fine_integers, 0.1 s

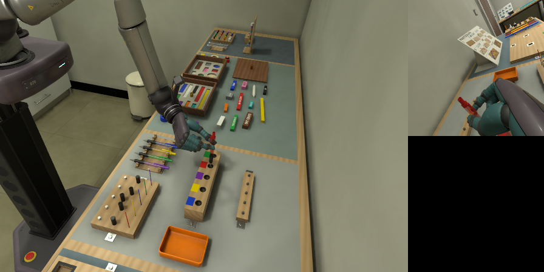R 657 22 138, 93 1 -36, 1 -100 0, 0, tips 15 36 124, 16 58 125, 7 45 63, -10 43 56, -22 42 51. Base. Camera 752 -544 649, -16 75 -64, 97 25 5
65678,2176,13795,-25921,-72,-17684,38,1537,3593,12402,1618,5751,12517,660,4512,6255,-1010,4308,5589,-2203,4208,5074,0,0,0

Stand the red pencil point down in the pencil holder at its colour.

65678,2147,11180,-26675,-116,-16605,0,1687,4658,12082,1772,4736,12171,657,4510,6240,-1022,4332,5577,-2166,4208,5065,0,-10,0
